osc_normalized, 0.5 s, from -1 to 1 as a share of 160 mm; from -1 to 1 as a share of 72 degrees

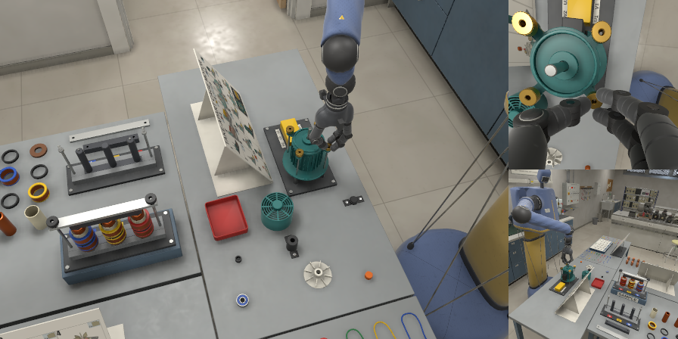R 584 -297 197, -2 0 -100, -100 -3 2, 4, tips 0 -14 175, 15 13 179, -15 10 178. Base. Camera 1033 484 1357, -15 -54 -83, -96 27 0

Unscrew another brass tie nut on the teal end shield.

[-0.008, 0.007, -0.002, -0.001, 0.003, 0.719, 1.00, 0.000, -0.006, -0.002, 0.000, -0.003, -0.007, 0.000, 0.000, 0.000, 0.000, 0.000, 0.000]
